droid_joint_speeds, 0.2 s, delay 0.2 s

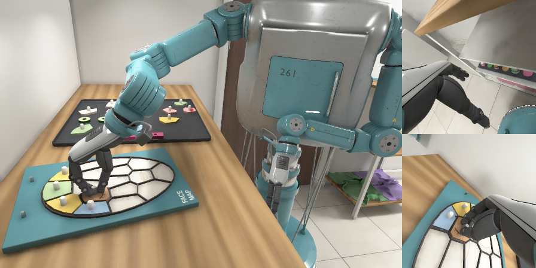R joints 67 41 -61 78 28 -91 91, 611 -385 840, 0 0 -100, 49 -87 0, 5, tips 15 35 125, 25 55 126, 7 56 125. L joints 13 9 -72 109 -22 -92 70, 269 -21 681, -13 0 -99, -99 0 13, 96, tips 15 12 123, 21 -106 124, 4 -106 125. Torso joints 264. Base. Camera 975 -53 1181, -87 -26 -42, -31 95 6

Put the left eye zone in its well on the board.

[0.08, 0.04, 0.05, 0.10, 0.05, -0.13, -0.06, 0.83, -0.001, -0.024, 0.001, -0.001, 0.028, -0.001, 0.000, 0.018, -0.001, 0.00, 0.00, 0.00, 0.00, 0.00, 0.00, 0.00, 0.00, 0.000, 0.000, 0.000, 0.000, 0.000, 0.000, 0.000, 0.000, 0.000, 0.000, 0.000, 0.000, 0.00]
